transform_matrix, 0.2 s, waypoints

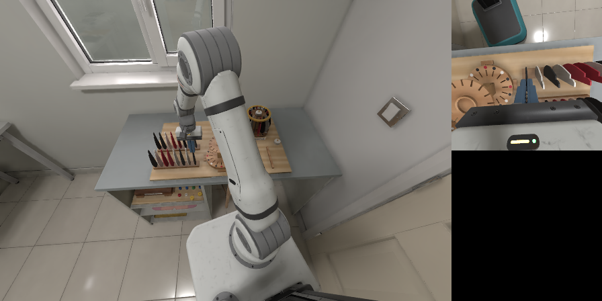R 513 105 145, -18 6 -98, 28 96 0, 2. Base. Head -20 52. Camera -6 124 760, 58 -22 -78, -35 -94 0
matrix: -0.942 0.284 -0.179 0.513 0.278 0.959 0.057 0.105 0.188 0.004 -0.982 0.145; gripper: 0.002
base: 0.000 0.000 0.000
head: -0.355 0.902

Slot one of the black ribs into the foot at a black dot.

matrix: -0.942 0.283 -0.180 0.513 0.277 0.959 0.057 0.105 0.188 0.004 -0.982 0.150; gripper: 0.000
